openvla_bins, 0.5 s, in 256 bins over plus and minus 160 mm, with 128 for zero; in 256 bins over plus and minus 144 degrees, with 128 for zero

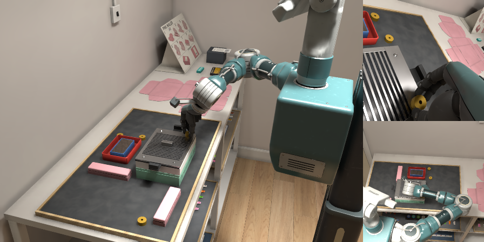R 26 39 1257, -2 88 48, -35 -46 82, 18, tips 15 28 124, 24 61 126, 5 61 125, -10 43 56, -22 42 51. Base. Camera 743, 2 -88 -48

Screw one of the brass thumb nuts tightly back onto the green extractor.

128 126 127 129 90 107 81 127 118 128 129 138 128 128 137 129 128 127 129 128 127 129 128 128 128
